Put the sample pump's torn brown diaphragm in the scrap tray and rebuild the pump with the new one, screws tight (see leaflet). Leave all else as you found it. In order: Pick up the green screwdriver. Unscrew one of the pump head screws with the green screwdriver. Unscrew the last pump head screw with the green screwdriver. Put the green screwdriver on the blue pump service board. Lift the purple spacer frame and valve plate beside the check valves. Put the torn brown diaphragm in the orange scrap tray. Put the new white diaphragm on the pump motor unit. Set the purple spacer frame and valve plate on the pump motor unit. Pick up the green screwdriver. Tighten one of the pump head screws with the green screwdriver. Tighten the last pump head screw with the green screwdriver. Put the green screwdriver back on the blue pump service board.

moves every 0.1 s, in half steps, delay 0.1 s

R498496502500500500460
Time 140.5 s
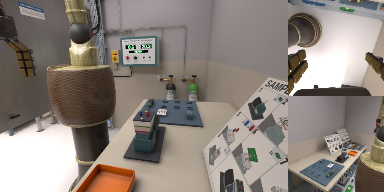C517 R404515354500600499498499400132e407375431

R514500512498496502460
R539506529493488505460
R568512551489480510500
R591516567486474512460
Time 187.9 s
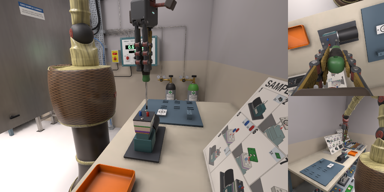C517 R505508373500600500543500590030e446381439

hold
hold
hold
R498498502
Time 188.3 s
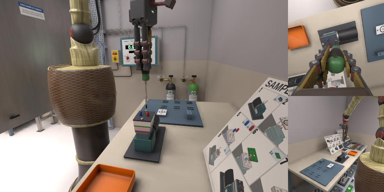C517 R504507373500600500542500591030e446381439

R499500504500502500500
R499500504
R498502502
R498506502
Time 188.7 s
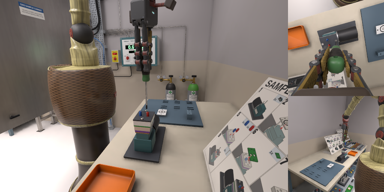C517 R504508374500600500543500590030e446381439

R496510503
R496506503
hold
hold
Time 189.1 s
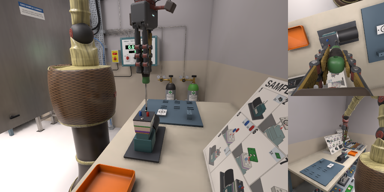C517 R504510373500600500543500590030e447382438

R499500504500452498500
R499502506502402498500
R499500506502382498500
R497500507502382498500
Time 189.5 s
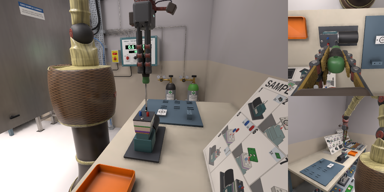C517 R504510374500600500510500599030e447382438

R497500507502382498500
R497500507502380498500
R495500505502380500500
R495500505502382500500
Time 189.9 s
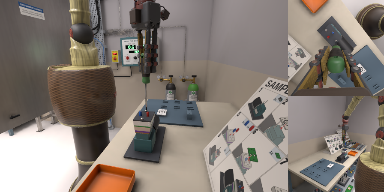C517 R504510374500600499431500572030e447381439

R495500505502382500500
R495500505502380500500
R494500503502380500500
R494500503502382500500
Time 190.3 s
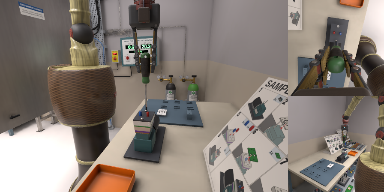C517 R504510374500600499400500494030e447381439

R494500503502382500500
R494500503502380500500
R496500503500380500500
R496500503500382500500
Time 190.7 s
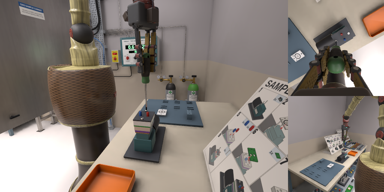C517 R504510374501600500440500420030e446381439

R496500503500382500500
R496500501500382500500
R496500501500380500500
R498500500500380500500
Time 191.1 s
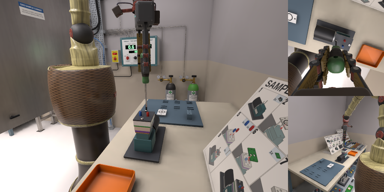C517 R504510374500600500522500403030e446381439

R498500502500382500500
R498498502500390500500
R498492502500428500500
R496484503500480500500
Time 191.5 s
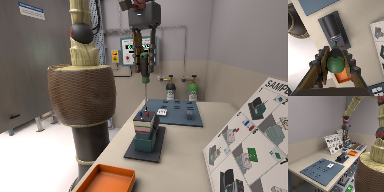C517 R504510373500600500588500452030e447381438

R496482503498544500500
R495488505498592500500
R495496505500614500500
R497498505500616500500
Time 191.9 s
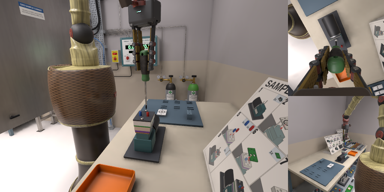C517 R504508373500600500575500434030e446380439

R498496502500616500500
R499496504498618500500
R497496505498618502500
R497496507500616502500
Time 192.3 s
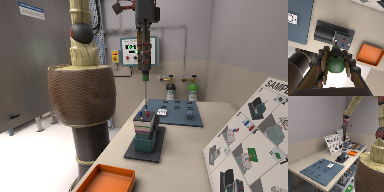C517 R504508374500600500499500400030e446380439

R499496504500618500500
R498496502500618500500
R498496502498618500500
R499496504498618500500
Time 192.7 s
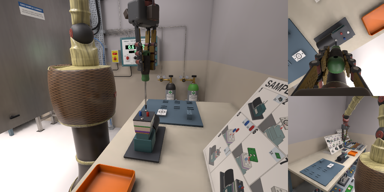C517 R504508374500600501423500436030e446380439

R499496504500618500500
R501496504500616500500
R500496502500616500500
R500496502498618500500
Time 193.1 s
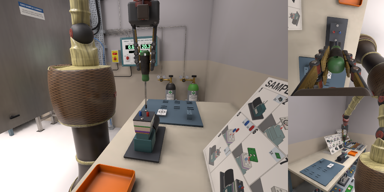C517 R504508374500600501402500518030e446380439

R498494500498618500500
R498494500500618500500
R498496500500618500500
R498496500500618502500
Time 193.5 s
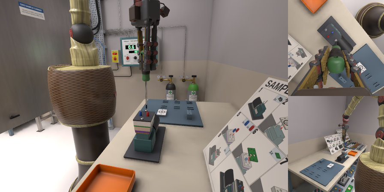C517 R504508374500600500450500587030e446380439

R498496500498618502500
R498496500498610500500
R498506502498568500500
R497512505500526500500
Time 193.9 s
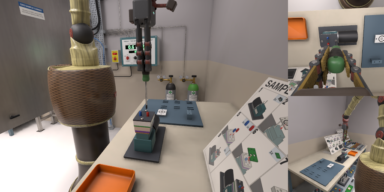C517 R504508373500600500532500595030e447380439

R497510505
hold
hold
R499500504500450500500
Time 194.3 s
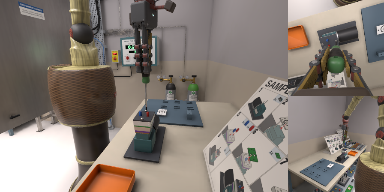C517 R504510374500600500543500590030e447381438

R499500504500402500500
R497500505502382498500
R497500505502382498500
R497500505502382498500
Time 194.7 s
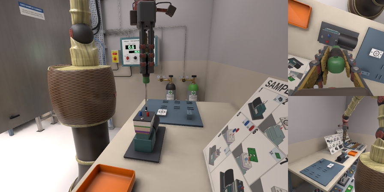C517 R504510374500600500478500598030e447381438

R497500505502380500500
R497500505502380500500
R495500505502380498500
R495500505502380498500
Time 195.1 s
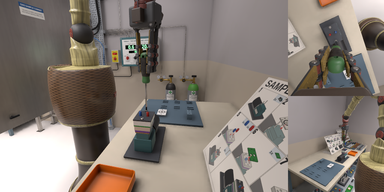C517 R504510374500600500412500547030e447381438

R495500505502380500500
R496500503500380500500
R496500503502380500500
R494500503502380500500
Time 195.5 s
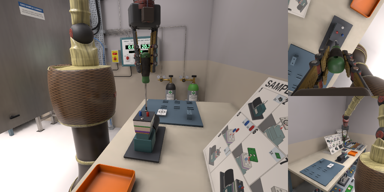C517 R504510374500600500407500462030e447380439

R494500503502380500500
R496500503500380500500
R496500501500380500500
R496500501502380500500
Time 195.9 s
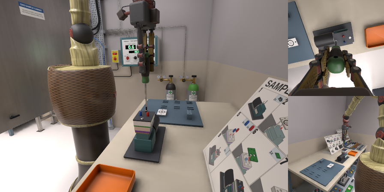C517 R504509374500600500469500405030e446380439

R498500500502382500500
R498500500500380500500
R498500502500380500500
R498500502500380500500
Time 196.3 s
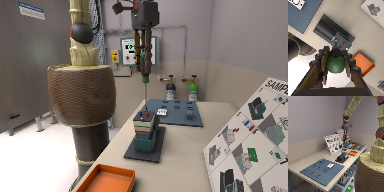C517 R504509373500600500553500415030e447381438

R498498502500388500500
R498490502500428500500
R496484503500480500500
R496482503500544500500
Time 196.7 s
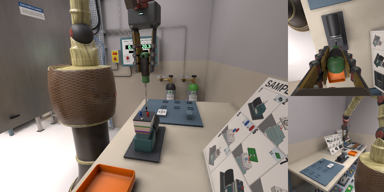C517 R504509373500600500593500463030e447381438

R495490505500592500500
R497494505498614500500
R496496503498616500500
R498496502500616500500
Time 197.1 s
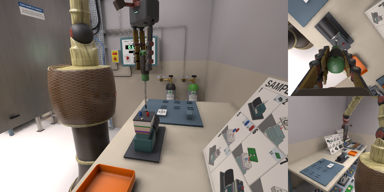C517 R503508374500600500551500414030e446380439

R497496505500618500500
R499496504500618502500
R499496504500618502500
R499496504498618500500
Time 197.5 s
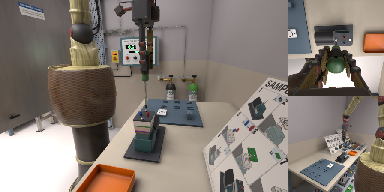C517 R504508374500600501467500406030e446380439

R499496504498618500500
R499494504500618500500
R498494502500618500500
R500496502500616500500
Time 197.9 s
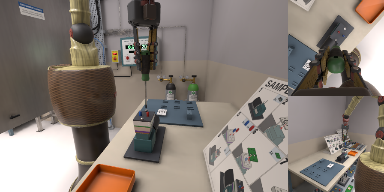C517 R504507374500600500406500465030e446380439

R500498502498616500500
R500496502498618500500
R498496502500618500500
R498496502500618500500
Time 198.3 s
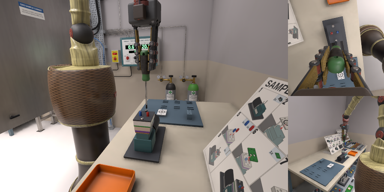C517 R504508374500600500412500548030e446380439

R498496502500618502500
R498496500498618502500
R498496500498618500500
R498496502498618500500
